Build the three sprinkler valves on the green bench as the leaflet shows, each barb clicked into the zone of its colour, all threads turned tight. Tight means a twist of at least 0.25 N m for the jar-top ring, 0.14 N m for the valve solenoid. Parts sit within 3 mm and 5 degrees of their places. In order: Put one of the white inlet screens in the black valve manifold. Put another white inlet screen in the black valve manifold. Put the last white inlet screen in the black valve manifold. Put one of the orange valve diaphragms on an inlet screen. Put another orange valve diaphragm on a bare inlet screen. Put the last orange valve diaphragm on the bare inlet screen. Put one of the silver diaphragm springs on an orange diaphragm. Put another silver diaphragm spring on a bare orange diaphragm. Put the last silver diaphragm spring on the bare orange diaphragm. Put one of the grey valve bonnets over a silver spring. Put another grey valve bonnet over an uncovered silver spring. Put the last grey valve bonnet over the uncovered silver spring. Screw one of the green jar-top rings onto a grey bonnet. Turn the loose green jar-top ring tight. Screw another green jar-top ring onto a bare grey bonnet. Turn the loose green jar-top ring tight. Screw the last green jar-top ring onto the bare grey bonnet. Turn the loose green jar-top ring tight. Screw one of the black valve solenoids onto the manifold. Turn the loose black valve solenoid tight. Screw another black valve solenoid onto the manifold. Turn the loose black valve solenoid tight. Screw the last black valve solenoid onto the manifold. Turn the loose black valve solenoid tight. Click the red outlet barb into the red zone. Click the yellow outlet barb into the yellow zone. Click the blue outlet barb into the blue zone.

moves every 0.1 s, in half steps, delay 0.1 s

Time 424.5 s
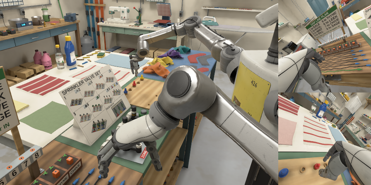C527 R496653615502600500453501588015t515529634i516573635m507547580r489544571e584564580 L498599344500600500600500503104t509510633i525388635m507387635r489387631e583575282

R502550528501478504500
R503548511501490504500
R503532503
R503512500
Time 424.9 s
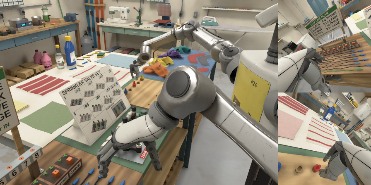C527 R495664621501600500441501581016t515528634i516573635m507547580r489544571e583569580 L498599344500600500600500503104t509510633i525388635m506387635r489387631e583575282

hold
hold
hold
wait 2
R502496496
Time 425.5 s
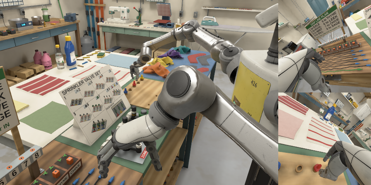C527 R496665621500600500441500581016t515528634i516573635m507547580r489544571e583570580 L498599344500600500600500503104t509510633i525388635m507387635r489387631e583575282

hold
hold
hold
R500512500
R496528501
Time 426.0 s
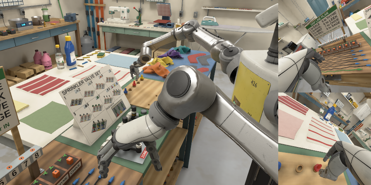C527 R495664621500600500441500581016t515528634i516573635m507547580r489544571e583569580 L498599344500600500600500503104t509510633i525388635m507387635r489387631e583575282

R497534500
R500530497
R503516500
hold
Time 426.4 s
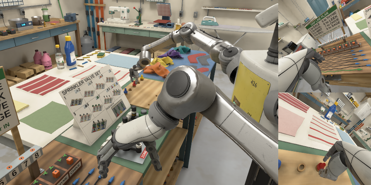C527 R495672621501600500441500581016t515528634i516573635m507547580r489544571e580573580 L498599344500600500600500503104t509510633i525388635m507387635r489387631e583575282

hold
Rt500502500i500499500
Rt501505500i500496500
hold
